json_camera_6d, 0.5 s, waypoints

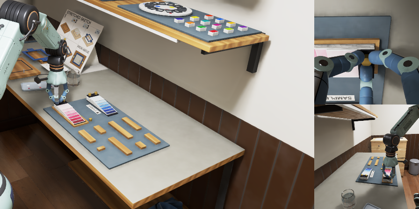R -454 -20 1693, -10 89 44, -17 -45 88, 9, tips 0 -12 146, 10 6 146, -12 6 146. Base. Camera 833, 10 -89 -44
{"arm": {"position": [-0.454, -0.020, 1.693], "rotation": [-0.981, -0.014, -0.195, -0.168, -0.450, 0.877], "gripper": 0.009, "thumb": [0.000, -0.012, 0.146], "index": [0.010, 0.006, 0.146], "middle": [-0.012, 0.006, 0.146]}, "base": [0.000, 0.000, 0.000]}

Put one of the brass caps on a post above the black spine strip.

{"arm": {"position": [-0.454, -0.020, 1.693], "rotation": [-0.981, -0.014, -0.195, -0.168, -0.450, 0.877], "gripper": 0.013, "thumb": [0.000, -0.016, 0.146], "index": [0.013, 0.008, 0.146], "middle": [-0.014, 0.008, 0.146]}, "base": [0.000, 0.000, 0.000]}
